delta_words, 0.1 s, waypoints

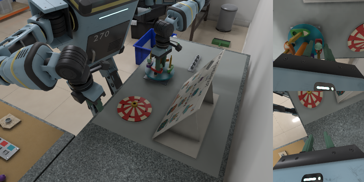R -139 515 508, 14 97 22, 80 2 -60, 36. L 129 640 917, 1 100 -1, -68 0 -74, 36. Base. Camera 1549, 0 66 75, 100 0 0

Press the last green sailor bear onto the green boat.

R down 1 L up 20 tipaway 0 B499500500
